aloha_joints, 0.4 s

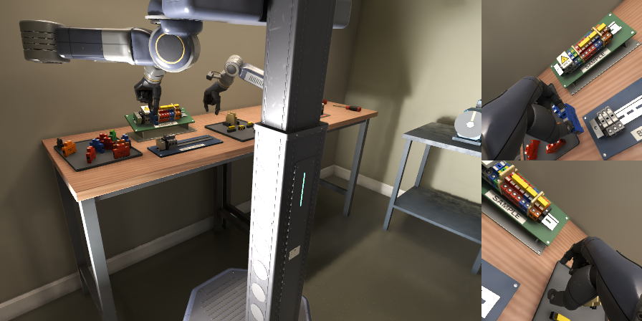R joints 56 48 -79 112 29 -81 36, 494 -178 930, 3 1 -100, 100 8 3, 32, tips 15 14 124, 15 80 125, 6 44 74, -10 40 66, -21 39 60. L joints 47 90 -97 126 46 -78 83, 430 128 983, 4 1 -100, -100 5 -4, 11, tips 15 -28 124, 15 -64 125, 6 -45 64, -10 -43 57, -22 -41 51. Torso joints 590. Base. Camera -579 570 1235, 70 -60 -39, -65 -76 3
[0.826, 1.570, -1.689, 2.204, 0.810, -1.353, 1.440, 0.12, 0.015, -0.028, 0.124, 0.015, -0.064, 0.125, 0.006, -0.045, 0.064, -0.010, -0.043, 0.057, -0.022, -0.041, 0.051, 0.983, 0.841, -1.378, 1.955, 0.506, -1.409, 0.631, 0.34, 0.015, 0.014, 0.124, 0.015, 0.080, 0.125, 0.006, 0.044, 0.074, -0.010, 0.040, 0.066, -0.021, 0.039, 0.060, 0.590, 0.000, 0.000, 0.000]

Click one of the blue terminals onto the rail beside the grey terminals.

[0.469, 1.475, -1.766, 2.102, 0.708, -1.535, 1.701, 0.00, 0.016, -0.033, 0.123, 0.016, -0.059, 0.124, 0.006, -0.044, 0.065, -0.010, -0.042, 0.058, -0.021, -0.041, 0.053, 1.163, 0.912, -1.316, 1.789, 0.738, -1.245, 0.319, 0.33, 0.015, 0.014, 0.124, 0.015, 0.080, 0.125, 0.006, 0.044, 0.074, -0.010, 0.040, 0.066, -0.021, 0.040, 0.060, 0.591, 0.000, 0.000, 0.000]
